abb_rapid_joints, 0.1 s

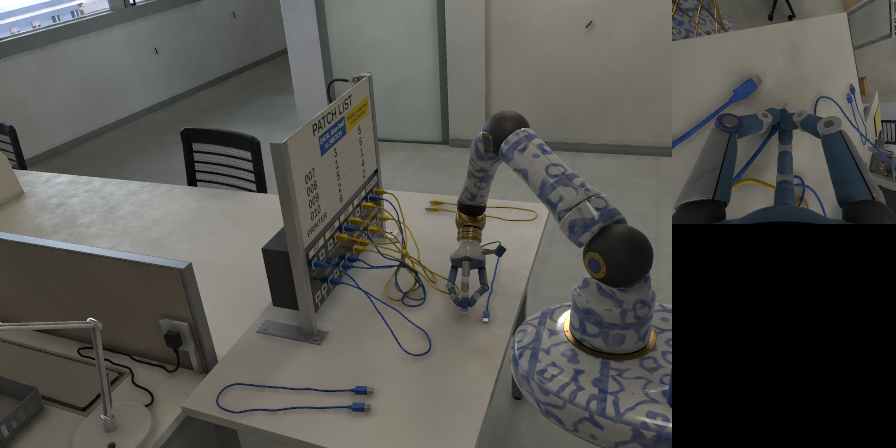R joints 41 60 -9 90 -147 -81 72, 376 -175 44, -11 77 -63, 81 44 39, 5, tips 0 -13 145, 3 1 140, -12 9 146. Torso joints 561. Base. Camera 69 1019 938, 41 -78 -47, -91 -41 -12
MoveAbsJ [40.6,59.8,-8.9,89.9,-146.5,-80.6,72.0], vmax, fine, tool0;
g_MoveTo 4.6;
Set_thumb [0.0,-13.2,144.7];
Set_index [2.7,1.4,139.9];
Set_middle [-11.7,8.9,145.6];
Set_torso [561.4];
Set_base [0.0,0.0,0.0];

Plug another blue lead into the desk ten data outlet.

MoveAbsJ [40.6,58.4,-8.8,90.4,-147.0,-81.5,72.7], vmax, fine, tool0;
g_MoveTo 0.0;
Set_thumb [0.0,0.3,137.5];
Set_index [0.4,-0.5,138.9];
Set_middle [3.6,-7.9,133.5];
